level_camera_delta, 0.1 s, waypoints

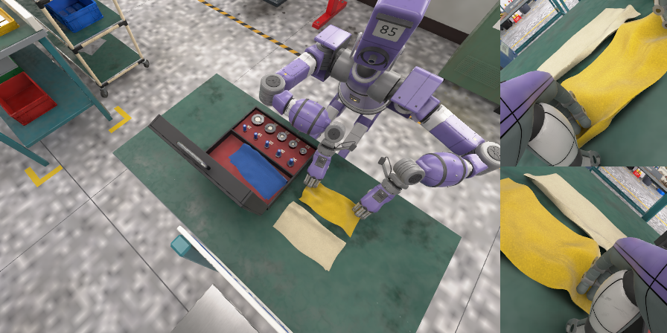R 260 904 392, -1 100 -2, -48 -2 -88, 32, tips 15 23 124, 21 71 125, 4 71 125, -12 70 122. L 422 903 278, -1 100 -2, 76 2 64, 30, tips 15 -25 125, 21 -70 126, 4 -70 125, -12 -69 122. Base. Camera 919, -1 89 45, 100 1 0

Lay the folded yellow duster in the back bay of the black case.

R498502494500500500492t500504500i500495500m500495500r500493500 L496502498500500499488t500494500i500508500m500507500r500507500 B500499500
